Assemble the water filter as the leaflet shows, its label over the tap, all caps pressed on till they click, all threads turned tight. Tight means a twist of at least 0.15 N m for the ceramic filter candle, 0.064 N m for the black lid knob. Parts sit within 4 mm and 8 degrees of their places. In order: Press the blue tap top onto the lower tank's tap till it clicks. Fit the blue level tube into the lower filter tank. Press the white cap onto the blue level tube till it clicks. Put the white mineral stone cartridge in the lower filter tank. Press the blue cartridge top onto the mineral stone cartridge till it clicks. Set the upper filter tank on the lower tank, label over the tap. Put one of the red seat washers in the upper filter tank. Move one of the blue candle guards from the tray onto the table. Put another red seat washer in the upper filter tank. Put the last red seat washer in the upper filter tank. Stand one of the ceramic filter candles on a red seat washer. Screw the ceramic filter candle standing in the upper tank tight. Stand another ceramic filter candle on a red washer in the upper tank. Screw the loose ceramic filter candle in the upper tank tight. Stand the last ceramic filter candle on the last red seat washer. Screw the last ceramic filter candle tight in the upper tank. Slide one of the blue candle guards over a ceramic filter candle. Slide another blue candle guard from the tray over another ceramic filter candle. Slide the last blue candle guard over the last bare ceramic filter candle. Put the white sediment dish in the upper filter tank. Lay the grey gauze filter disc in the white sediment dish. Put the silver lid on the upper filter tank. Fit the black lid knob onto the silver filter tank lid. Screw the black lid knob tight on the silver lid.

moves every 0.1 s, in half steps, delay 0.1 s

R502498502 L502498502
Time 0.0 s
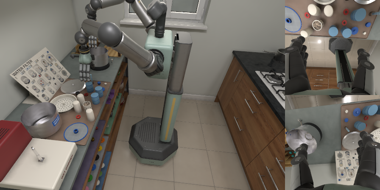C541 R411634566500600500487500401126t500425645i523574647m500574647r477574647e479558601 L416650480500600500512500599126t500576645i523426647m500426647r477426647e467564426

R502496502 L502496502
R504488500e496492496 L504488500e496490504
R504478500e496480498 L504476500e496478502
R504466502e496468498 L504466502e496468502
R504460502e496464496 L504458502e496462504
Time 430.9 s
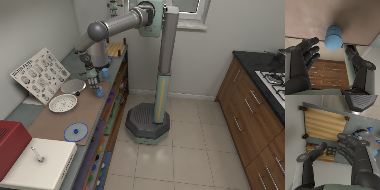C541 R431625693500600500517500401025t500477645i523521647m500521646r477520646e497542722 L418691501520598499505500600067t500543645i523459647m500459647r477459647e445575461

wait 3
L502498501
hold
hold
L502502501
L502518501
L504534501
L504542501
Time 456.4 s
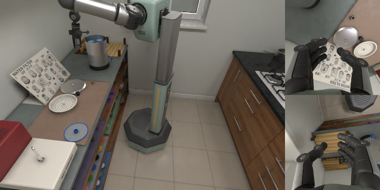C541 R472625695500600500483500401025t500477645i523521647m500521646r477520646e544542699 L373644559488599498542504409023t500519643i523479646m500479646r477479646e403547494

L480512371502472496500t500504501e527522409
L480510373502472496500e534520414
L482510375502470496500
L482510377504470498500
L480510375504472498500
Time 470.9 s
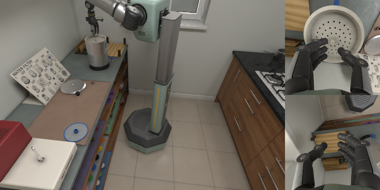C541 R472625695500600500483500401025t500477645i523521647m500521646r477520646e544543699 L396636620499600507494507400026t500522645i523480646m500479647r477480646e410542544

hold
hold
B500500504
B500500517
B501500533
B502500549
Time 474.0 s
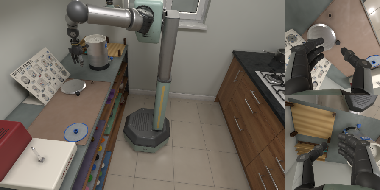C541 R427625668500600500517500402025t500477645i523521647m500521646r477520646e494543697 L387658519495600503566506426042t500530645i523471647m500471647r477471646e427554460

L516544386500474500500e542530431
L517546384500472500500e549542429
L515544388500474500500e548546437
L516546386498474499500e552548440
L513544387498472499500e552542447
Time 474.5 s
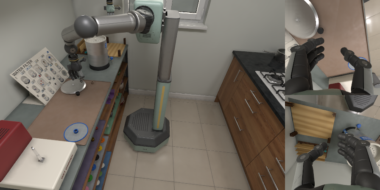C541 R427625668500600500517500402025t500477645i523521647m500521646r477520646e494543696 L390671487496600502583505445042t500530645i523471647m500471647r477471646e440564439

L515544388501472498500e549534456
L515544388501474498500e542524465
L515544390500474500500e537518474
L515546388500474500500e532520478
L516546386498472499500e526518485
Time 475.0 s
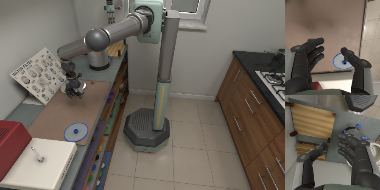C541 R427624668500600500517500402025t500477645i523521647m500521646r477520646e494543696 L394684456496600501595504468042t500530645i523471647m500471647r477471646e453572427

L512544391500472500500
L515544390500474500500
L514542391500474500500
L513538403499476502500
L512530420498482501500
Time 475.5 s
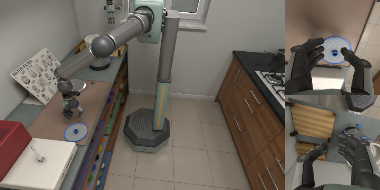C541 R427625668500600500517500402025t500477645i523521647m500521646r477520646e494543696 L397697424498600501600502494042t500530645i523471647m500471647r477471646e459578424

L509520444498486499500
L505512468500492500500
L504504487
L503498497
hold
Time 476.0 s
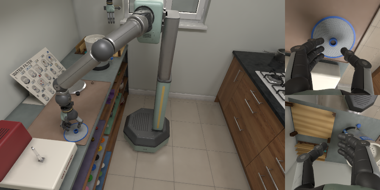C541 R427625668500600500517500402025t500477645i523521647m500521646r477520646e493543696 L399703411498600500600502505042t500530645i523471647m500471647r477471646e458582425

hold
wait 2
L501498502
L503498505
hold
hold
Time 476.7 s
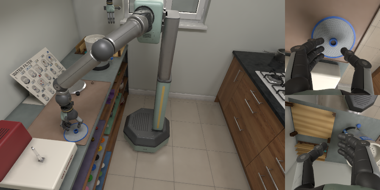C541 R427625668500600500517500402025t500477645i523521647m500521646r477520646e493543696 L399703411497600500600503505042t500530645i523471647m500471647r477471646e458582425

L502498501500498500500
hold
Re494490500 L502508501e487502509
L504526501e481512515
L503538503
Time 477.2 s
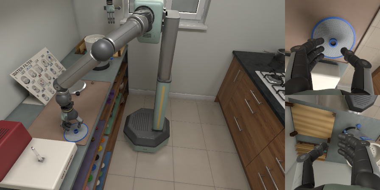C541 R427624668500600501517501402025t500477645i523521647m500521646r477520646e493542696 L399703411498600500600502506042t500530645i523471647m500471647r477471646e457582426

L503540503
L499530502
L502518499
L502508501
L502500501
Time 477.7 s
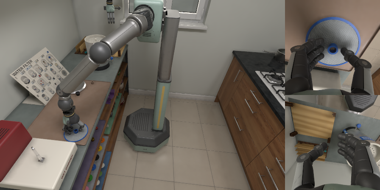C541 R427625668500600500517500402025t500477645i523521647m500521646r477520646e493542697 L399713411498600500600502506042t500530645i523471647m500471647r477471646e453588429

hold
Lt500498500i500502500m500502500r500501500
Lt500494500i500505500m500506500r500505500
Lt500491500i500508500m500509500r500508500
Lt500489500i500510500m500511500r500511500
Lt500495500i500505500m500506500r500505500
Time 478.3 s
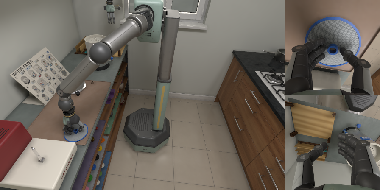C541 R427625668500600500517500402025t500477645i523521647m500521646r477520646e493542697 L399713411498600500600502506033t500526645i523475647m500476647r477475646e453588429

Lt500494500i500505500m500505500r500505500
Lt500497499i500501500m500502499r500500499
Lt500494497i500502499m500504498r500502499
Lt500491497i500503499m500507498r500503499
Lt500490497m500508498
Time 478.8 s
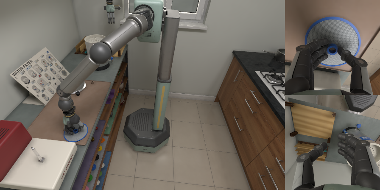C541 R427625668500600500517500402025t500477645i523521647m500521646r477520646e493542697 L399713411498600500600502506024t500521645i523482646m500480647r477481646e453588429

hold
Li500502499m500510497r500502499
Lm500511497r500502500
Li500502500
hold
L502496501
L502484501
